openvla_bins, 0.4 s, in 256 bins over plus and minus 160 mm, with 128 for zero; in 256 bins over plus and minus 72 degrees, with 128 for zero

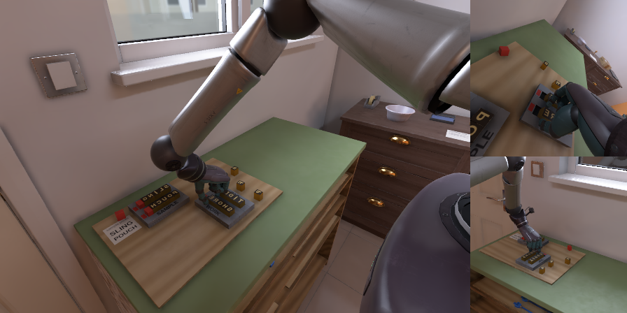R -67 117 688, 2 84 53, 68 -40 61, 16, tips 16 25 124, 16 69 125, 7 44 64, -10 42 57, -22 41 52. Base. Camera 1361, -2 -85 -52

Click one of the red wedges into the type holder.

127 112 120 128 125 126 53 128 128 128 127 128 128 127 128 132 128 128 131 129 127 131 128 128 128
